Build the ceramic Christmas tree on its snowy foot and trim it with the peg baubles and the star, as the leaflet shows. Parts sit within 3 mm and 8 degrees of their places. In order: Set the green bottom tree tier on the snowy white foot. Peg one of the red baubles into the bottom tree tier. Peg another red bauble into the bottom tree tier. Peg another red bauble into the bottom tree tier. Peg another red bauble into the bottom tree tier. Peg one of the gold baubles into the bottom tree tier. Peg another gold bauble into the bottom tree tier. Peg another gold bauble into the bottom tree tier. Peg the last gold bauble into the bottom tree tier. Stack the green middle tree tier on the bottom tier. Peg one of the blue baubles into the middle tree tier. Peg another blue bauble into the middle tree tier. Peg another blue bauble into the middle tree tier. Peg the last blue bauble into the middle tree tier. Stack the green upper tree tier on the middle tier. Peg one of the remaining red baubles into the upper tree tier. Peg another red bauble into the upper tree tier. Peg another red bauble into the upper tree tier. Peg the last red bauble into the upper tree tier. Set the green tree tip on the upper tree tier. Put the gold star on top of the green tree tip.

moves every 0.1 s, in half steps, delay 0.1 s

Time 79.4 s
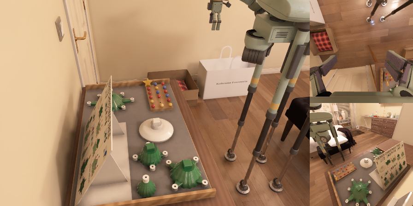C536 R588614611500600500502500400120e667595623

hold
B502502501
B508508505
B515517510
B522526514
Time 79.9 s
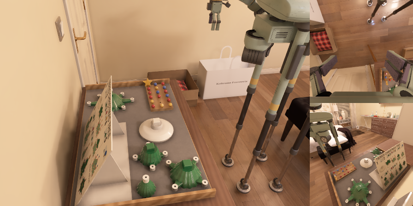C536 R586614609500600500503500400120e666595622

B528532518
B533537520
B535540522
B535540522
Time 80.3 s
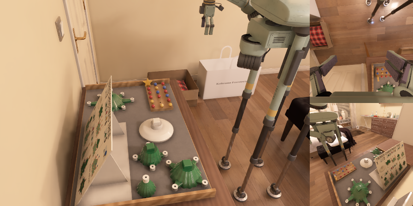C536 R568614586500600500509500400120e647595603

B534538522
B530534519
B525529516
B519522513
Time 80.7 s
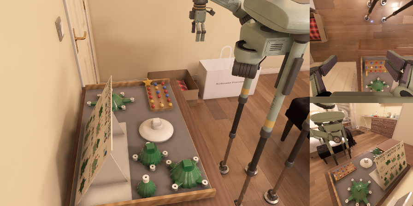C536 R555614565500600500514500401120e634595589

B512514509
B506506504
hold
hold
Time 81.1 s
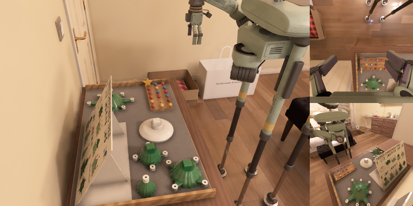C536 R550614557500600500516500401120e627595580

hold
hold
R489508475500490500500e491490499
R478518449500480500500e478484499
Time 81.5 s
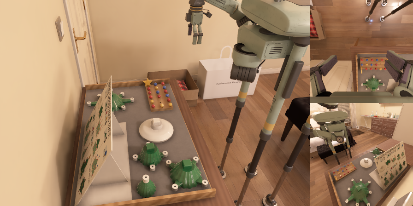C536 R550614557500600500517500401120e627595581

R465528425500472500500e458486504
R459532413500466500500e440490508
R456534408500464500500e424490509
R457534407500464500500e418490507
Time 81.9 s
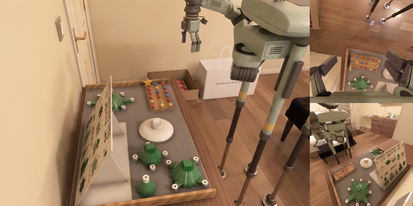C536 R543620541500600501538500407120e619592581

R458534408499464502500e414492502
R458534405497462500500e409492496
R456534404497462500500e404490489
R455534405499464502500e391502487
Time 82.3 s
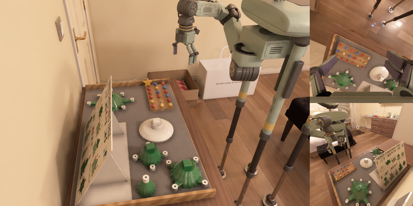C536 R534627522501600501560500420120e600589581

R457534407499464502500
R457534407499464502500
R455534405499464502500
R455534405499462502500
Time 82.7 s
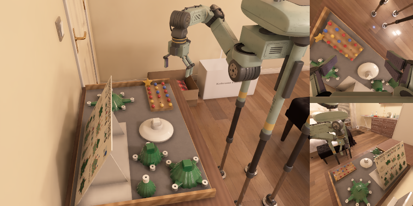C536 R525634502500600501579500439120e578589577

R456534408497464500500e385532454
R457534407497464500500e387540448
R457534407499464502500e402526438
R457534407499464502500e413516432
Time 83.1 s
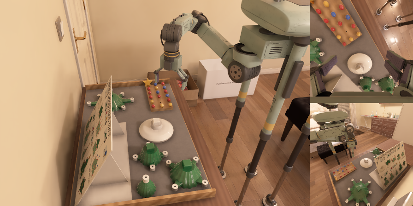C536 R517642483501600500592499462120e554593566

R457534407499464502500e420516427
R456534408499464502500e427518424
R455534405499464502500e430522419
R456534408499464502500e439522421
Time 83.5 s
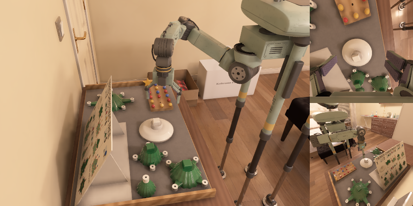C536 R508649463501600501599499487120e537597551

R464528424499470502500
R472520443499478502500
R482512467498488503500
hold
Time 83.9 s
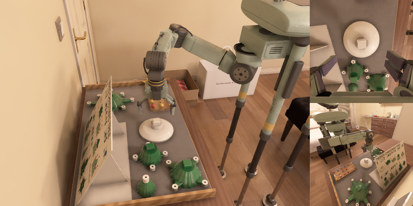C536 R501654448501600501600499507120e525601534

hold
hold
R500500500500500500500
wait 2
R491476499500492503500
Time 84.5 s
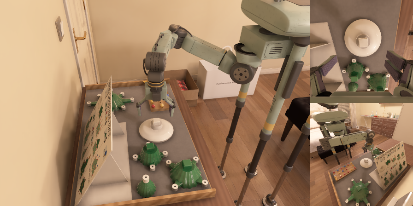C536 R501654448500600500600500508120e525601534

R485448497502482507500
R479424495502474511500e508464486
R475414494501468513500e511458485
R474408496502466514500e511460485
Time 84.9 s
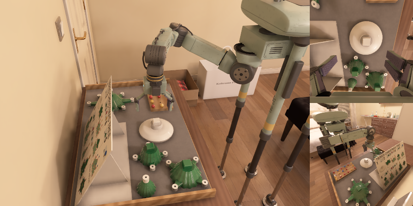C536 R498645447495600501598504519120e526598533

R473408493501466516500e509466484
R471406492499466514500e509468484
R469414492498468513500e508472486
R464418491498466513500e505476484
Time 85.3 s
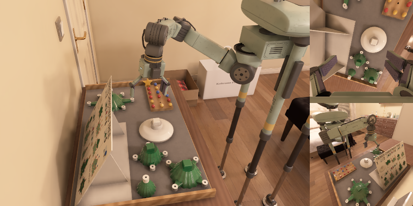C536 R492625446486599498589514542120e528590529

R461424489498466513500e503482482
R455430484497466515500e501486478
R449440482495466514500e498492476
R438450480495466514500e494498474
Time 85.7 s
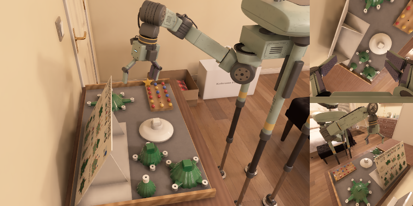C536 R483607443477597491572524565120e528586524

R428458477492466514500e490502470
R420474471492466514500e484510464
R410486467491466513500e480516456
R404496465491468513500e478522449
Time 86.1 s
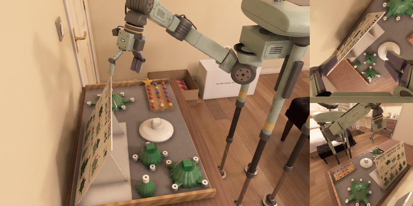C536 R470600439473594481554532578120e526586518

R400502464491468513500e479520440
R409510466492470511500e485518439
R421520469491474509500
R434536472491478509500
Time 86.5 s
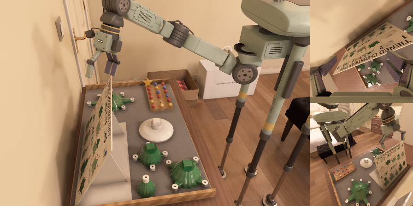C536 R448600431473590467529540587120e522591502

R445550477492482507500
R457556484495486506500
R471548486496490505500
R483530493
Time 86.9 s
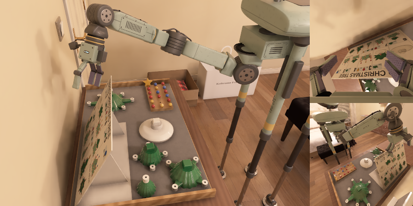C536 R438608427474588460518545588120e520596498

R492512497
hold
hold
hold
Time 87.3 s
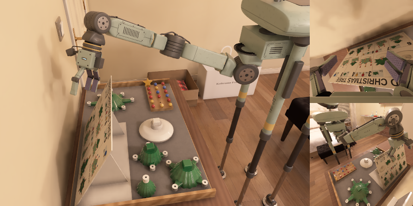C536 R436612426474587459515546588120e519599497

R502494524502508497460
R504488552506518495460
R505482578509528494460e509478546
R506480591509534491460e512474551
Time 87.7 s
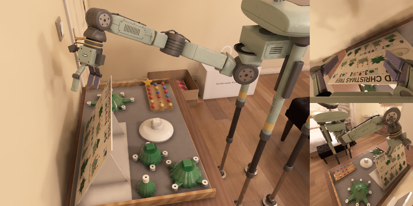C536 R437611432473589464524543587113e519598500

R507480596510534490460e511474540
R507480596511534488460e513476529
R506486594509536487460e513478527
R506492594509536487463
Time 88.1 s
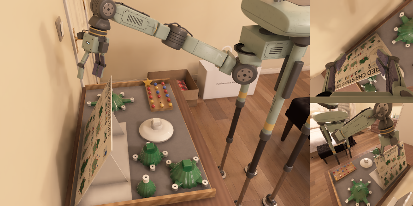C536 R438607452471593477548534581078e522593509

R506508591508534486500
R505524585508534486500
R504548580508532486500
R505564571507530488500e500522547
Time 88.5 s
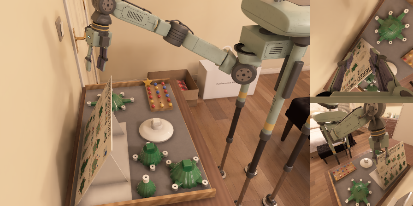C536 R439611473477597490572524566046e523593518

R504580565505530486500e502528548
R502584561502530487500
R504590562502530487500
R502588561502530487500
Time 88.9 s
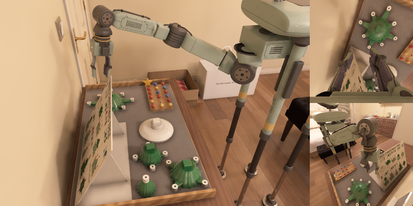C536 R440628486485599497586515549046e523600529

R504588560502530487500
R502590561502530487500e502538531
R504590562501528486500e503538530
R505582558499526487500e503540527
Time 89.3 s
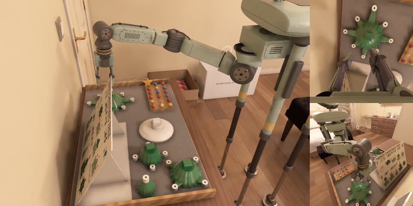C536 R440645497493600500595507532046e523607534

R503572550500524490500e502536521
R500556537499518492500e503524512
R500530520498510496500e500516507
Re499508504
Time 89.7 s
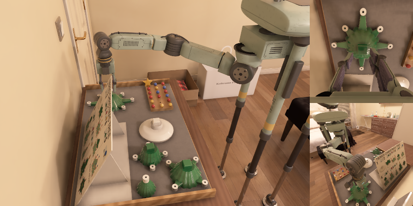C536 R441659507500600500599500517046e524614538

hold
hold
hold
R502510504
R501520508501502498500
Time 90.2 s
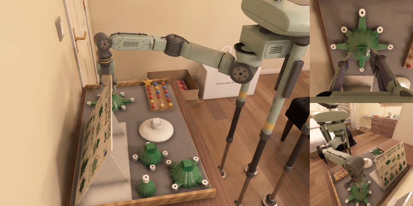C536 R441659507500600500599500516046e524615539

R501532508
R500532503500500500500
R500522500
hold
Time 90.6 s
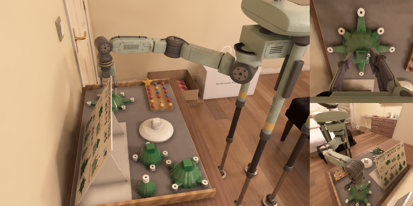C536 R441665508500600500599500515046e524618540

hold
hold
R500500500500500500474
hold
hold
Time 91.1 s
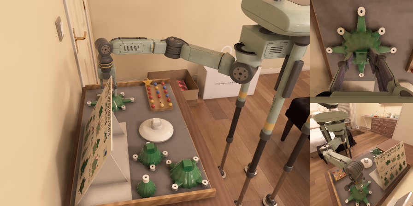C536 R441666508500600500599500515044e524619541

hold
hold
hold
hold
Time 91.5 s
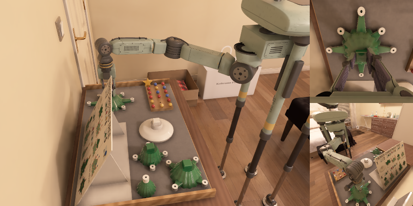C536 R441666508500600500599500515030e524619541

hold
R500486500
R500462500
R507436498e500464493
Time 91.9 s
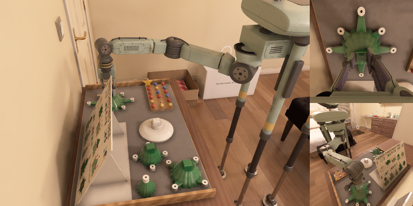C536 R441665508500600500599500515030e524618541

R516418495e507456498
R525410489e510456503
R533400485e513450502
R539398481e514448501
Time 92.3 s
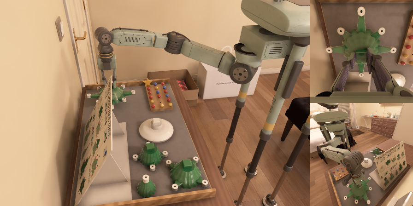C536 R445648507500600500599500515030e526608540

R540394482e517444497
R540402482
R537420483
R539452481
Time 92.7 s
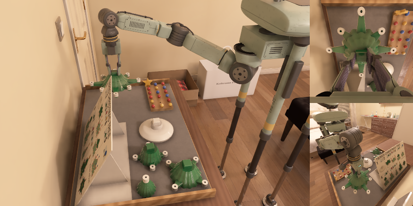C536 R453628503500600500599500515030e529598540

R547480480
R563506472e529490541
R582522463e541482549
R595530458e539492551
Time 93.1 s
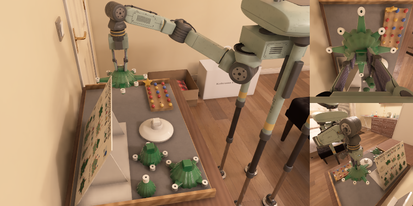C536 R464625498500600500599500515030e535596548

R598532457e531508545
R599534456e525512538
R597534455e520510530
R597532455e518506523
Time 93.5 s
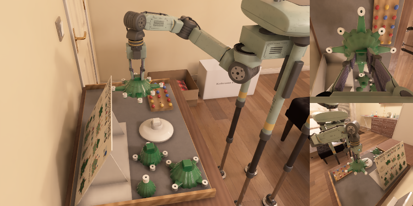C536 R482632490499600500599501515030e540597555

R596532456e514506518
R597532455e512504514
R597534455e507502508
R589530459e502500501
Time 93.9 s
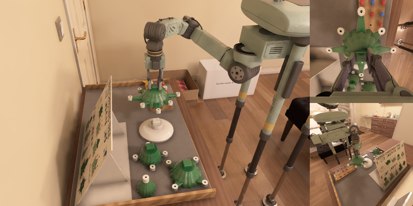C536 R502639481499600500599500515030e543598559

R574522467500498500500e498500499
R549514477e497500498
R524506488e498500499
Re498500499
